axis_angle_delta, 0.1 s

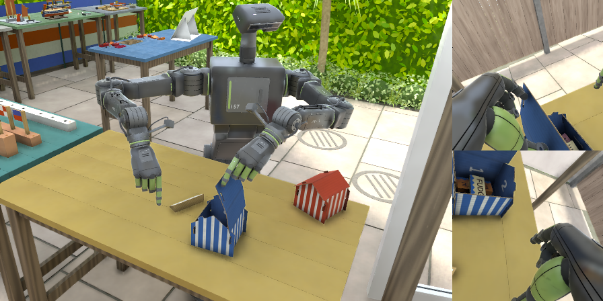R 525 -340 929, -8 -2 -100, 92 38 -8, 71, tips 15 -12 123, 15 105 124, 6 44 74, -10 40 66, -21 39 60. L 612 -113 1023, -4 -43 -90, -81 55 -22, 49, tips 15 -3 125, 15 -91 126, 6 -44 74, -10 -40 66, -21 -39 60. Base. Camera 1516 -239 1578, -88 10 -46, 9 99 5

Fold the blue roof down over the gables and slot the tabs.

right position: 0.0 0.0 0.1; gripper: 7.1; thumb: 0.0 0.0 0.0; index: 0.0 0.0 0.0; middle: 0.0 0.0 0.0; ring: 0.0 0.0 0.0; little: 0.0 0.0 0.0
left position: -1.3 -2.9 -1.4; rotation: 0.87 0.49 0.08 6.6; thumb: 0.0 -0.1 0.0; index: 0.0 0.1 0.0; middle: 0.0 0.0 0.0; little: 0.0 0.0 -0.1
base: 0.0 0.0 0.0
